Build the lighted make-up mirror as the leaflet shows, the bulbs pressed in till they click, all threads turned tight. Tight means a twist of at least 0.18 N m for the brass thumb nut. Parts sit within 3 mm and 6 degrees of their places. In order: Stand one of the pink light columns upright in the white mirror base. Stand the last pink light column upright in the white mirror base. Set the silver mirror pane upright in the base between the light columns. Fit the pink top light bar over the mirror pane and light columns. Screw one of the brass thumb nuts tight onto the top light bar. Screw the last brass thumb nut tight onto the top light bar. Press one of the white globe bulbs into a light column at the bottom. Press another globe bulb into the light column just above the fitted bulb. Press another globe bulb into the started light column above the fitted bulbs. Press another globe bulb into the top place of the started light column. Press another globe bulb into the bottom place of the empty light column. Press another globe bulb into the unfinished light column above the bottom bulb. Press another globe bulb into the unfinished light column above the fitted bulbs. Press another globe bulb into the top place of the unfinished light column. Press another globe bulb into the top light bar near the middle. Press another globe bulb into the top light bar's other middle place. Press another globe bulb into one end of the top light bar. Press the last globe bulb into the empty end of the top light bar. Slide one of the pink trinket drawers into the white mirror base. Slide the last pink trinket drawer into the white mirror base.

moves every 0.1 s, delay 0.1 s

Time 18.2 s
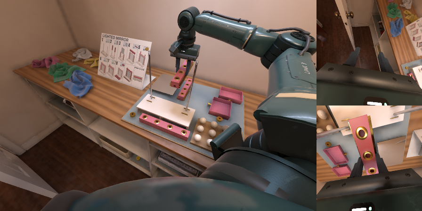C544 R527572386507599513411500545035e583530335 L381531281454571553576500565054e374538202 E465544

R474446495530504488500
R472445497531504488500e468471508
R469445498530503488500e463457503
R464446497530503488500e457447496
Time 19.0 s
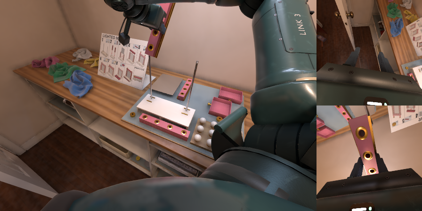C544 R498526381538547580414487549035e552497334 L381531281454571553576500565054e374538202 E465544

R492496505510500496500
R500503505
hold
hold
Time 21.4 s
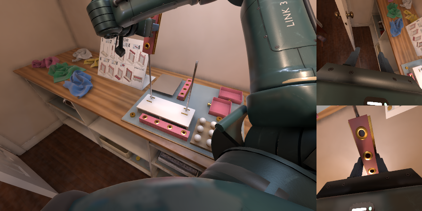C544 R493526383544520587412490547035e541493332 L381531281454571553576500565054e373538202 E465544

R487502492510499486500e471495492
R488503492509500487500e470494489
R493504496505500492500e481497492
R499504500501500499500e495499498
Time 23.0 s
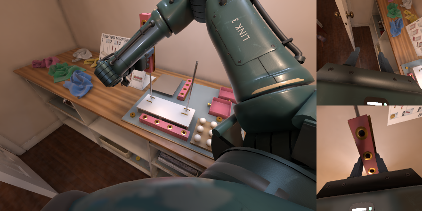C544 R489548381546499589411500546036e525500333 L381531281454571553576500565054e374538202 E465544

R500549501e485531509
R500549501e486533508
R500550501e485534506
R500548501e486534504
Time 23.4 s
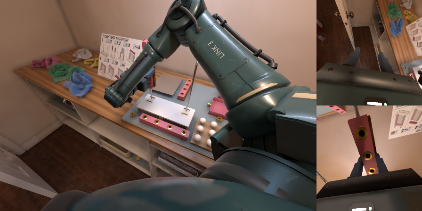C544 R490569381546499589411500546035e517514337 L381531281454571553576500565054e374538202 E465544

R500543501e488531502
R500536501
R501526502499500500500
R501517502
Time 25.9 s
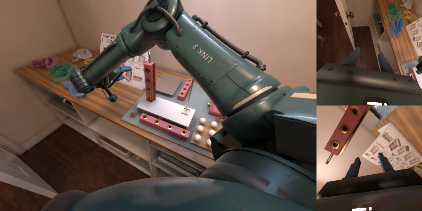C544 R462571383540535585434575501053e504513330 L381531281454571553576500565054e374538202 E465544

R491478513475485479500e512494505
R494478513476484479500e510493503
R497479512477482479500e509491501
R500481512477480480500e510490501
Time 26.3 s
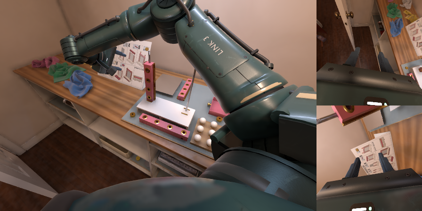C544 R458561388536553577465584459053e509510331 L381531281454571553576500565054e374538202 E465544

R503483511478479482500
R506484511478479483500
R510487510478477483500
R513489510479475484500
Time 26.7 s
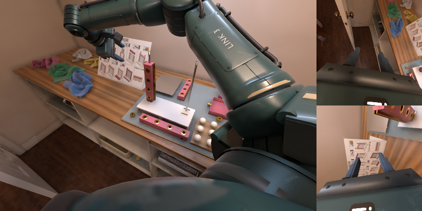C544 R460554393530569566504568427053e513507332 L381531281454571553576500565054e374538202 E465544

R516491510480474485500
R519493510481474486500
R522497510481473488500e521498506
R525500510481472489500e523499506
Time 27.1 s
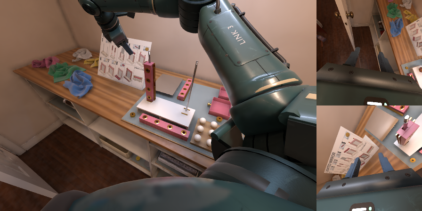C544 R468550398523581553547539421053e522506335 L381531281454571553576500565054e374538202 E465544

R532505511482471489500
R540511512483472490500
R547519513486477493500
R552525514489482495500
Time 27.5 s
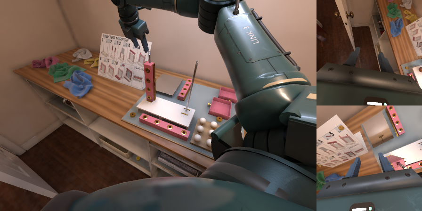C544 R483554403517591539580510441053e534507339 L381531281454571553576500565054e374538202 E465544

R553530514493488497500e542513505
R551533513496493498500e540513502
R549536512497495499500e537516501
R548540511498497499500e535518499
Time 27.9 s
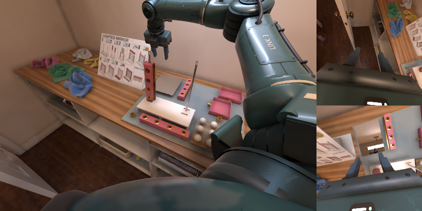C544 R506567409515594532589501454053e552513342 L381531281454571553576500565054e374538202 E465544

R547543511e532520498
R545544511500499500500e528521498
R544544510e524518497
R543544510e522521496
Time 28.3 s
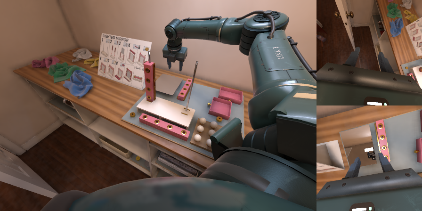C544 R526586414515594531590500457053e566522341 L381531281454571553576500565054e374538202 E465544

R540541509e518523497
R536536508e514519497
R526526506e508514499
R517517504
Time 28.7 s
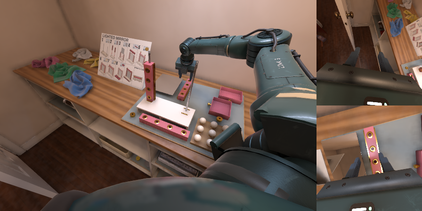C544 R543603417515594531590500457053e574531340 L381531281454571553576500565054e374538202 E465544

R508508502
hold
hold
R500500500
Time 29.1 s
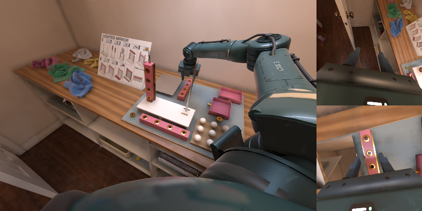C544 R546606418515594531590500457053e575533339 L381532281454571553576500565054e374538202 E465544

hold
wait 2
R499508499
R499517499
R499524500
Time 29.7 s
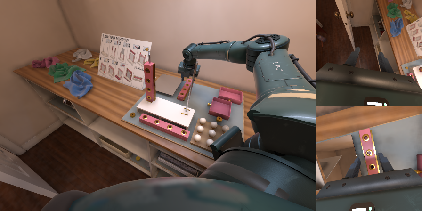C544 R546609418515594531590500457053e575534340 L381532281454571553576500565054e374538202 E465544

R499525500
R499522499500500499500
R500516499500500499460
R501508500500500500460
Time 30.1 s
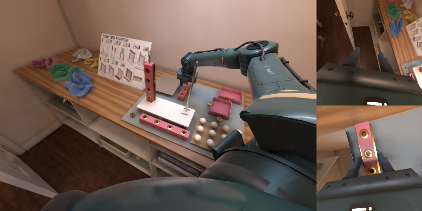C544 R546619418516594531590499457053e573538341 L381532281454571553576500565054e374538202 E465544

R500502501500500501460
R500501500500500500490
R500499500500500500490
R500490500500500500490
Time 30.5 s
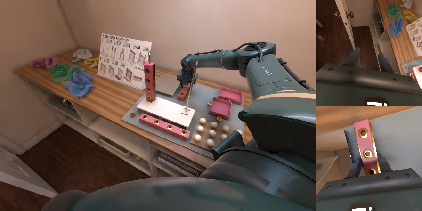C544 R546620418516594531590499457047e572539341 L381532281454571553576500565054e374538202 E465544

R499477500500502501500
R496466500503509503500e507484496
R494461500506517506500
R491465501509524509500
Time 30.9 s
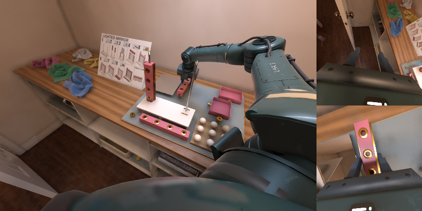C544 R545609418515593532586504449047e574535340 L381531281454571553576500565054e374538202 E465544

R490471501511528512500
R490475502511530513500
R489474502511530514500
R489474501511529514500e503493498
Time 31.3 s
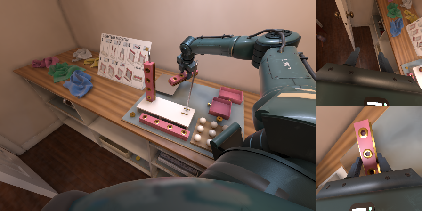C544 R540596419514590541554528421047e578531338 L381531281454571553576500565054e374538202 E465544

R489474501511529515500e502491498
R489475501511529516500
R489475501511529516500
R489474501511528517500
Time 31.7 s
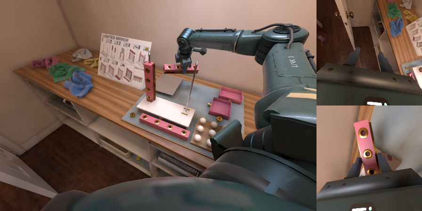C544 R536585419514586550508549413047e579528337 L381531281454571553576500565054e374538202 E465544

R489474501511527518500
R489474501511527519500
R489474502511527519500
R489474502511526520500
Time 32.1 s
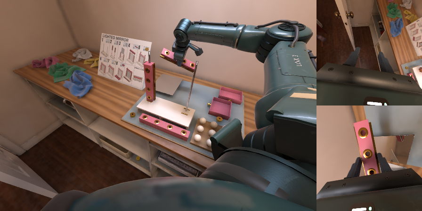C544 R531574419514580558460558429047e579527337 L381531281454571553576500565054e374538202 E465544

R489474501512526521500e498494500
R490474501512525522500e498493500
R490474501511524522500
R489474501511524523500
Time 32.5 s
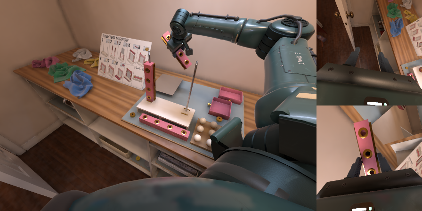C544 R526563420513574566421548463047e578524337 L381531281454571553576500565054e374538202 E465544

R489474501511523523500
R489474501511523524500
R490474500510522524500
R490475501510520523500
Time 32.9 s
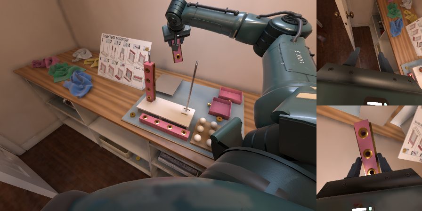C544 R521551421513567573402518500047e576523338 L381531281454571553576500565054e374538202 E465544

R491477501510518522500e495494501
R493482500508514518500
R495487500505510512500
R498494500502505506500
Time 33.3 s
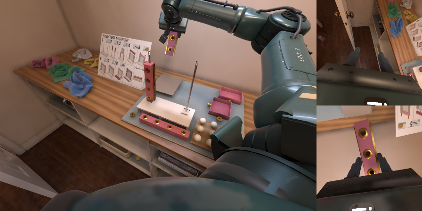C544 R518542421512561579404487525047e574521338 L381531281454571553576500565054e374538202 E465544

R500499500501502502500
R500500500
hold
R500499500
R500495500e500495500 L500496500e500495499
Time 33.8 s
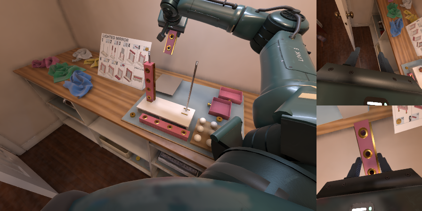C544 R518542421513560579405484528047e573521338 L381531281454571553576500565054e374538202 E465544

R500488500e500488500 L500488500e500487499
R500480499e500481500 L500481500e500480499
R500475499e499477500 L500476500e500477501
R500473500e499477500 L500473499e500477503
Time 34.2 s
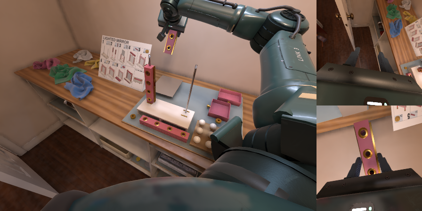C544 R518541421513560579405484528047e573521338 L381531281454571553576500565054e374537202 E465544

R500475500e499478500 L501475499e500478502
R500479500e499480500 L501480500e500480500
R500483500e500482500 L500484500e500483499
R500483500e500482500 L499483500e500483499
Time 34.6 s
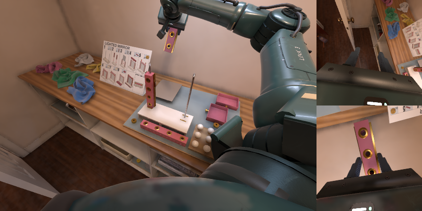C544 R518539421513560579405484528047e573520338 L381529281454571553576500565054e374536203 E465544

R500483500e500482500 L500482500e500482500
R500482500e500483500 L500483500e500483500
R500486500e500484500 L500486500e500484498
R500492500e501488500 L500493500e500489496
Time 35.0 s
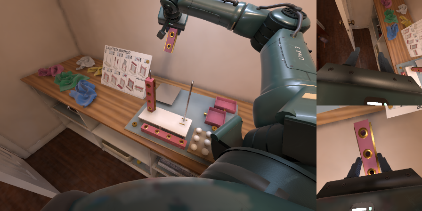C544 R518539421513560579405484528047e573520338 L381529281454571553576500565054e374536203 E465544

hold
hold
hold
R500499499
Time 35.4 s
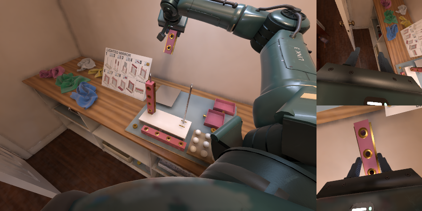C544 R518541421513560579405484528047e573520338 L381531281454571553576500565054e374537202 E465544

hold
B498502499
B495507496
B491512493
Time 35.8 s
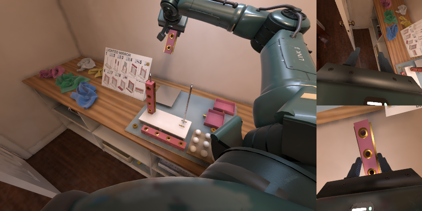C544 R518541421513560579405484528047e573520338 L381531281454571553576500565054e374537201 E465544

L499499498 B488517490
B484522487
B481527485
B478530483
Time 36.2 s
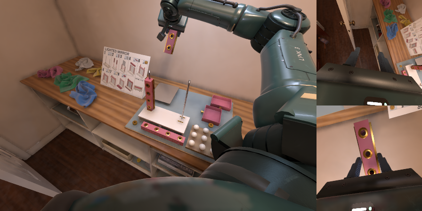C544 R518541421513560579405484528047e573520338 L381531281454571553576500565054e374537201 E465544

B477532481
B476535480
B475536479
B474536479
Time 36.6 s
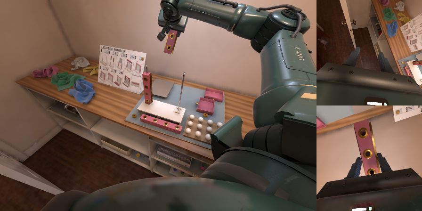C544 R518541421513560579405484528047e573520338 L381531281454571553576500565054e373537202 E465544

B474536479
B475535480
B477532481
B479530483
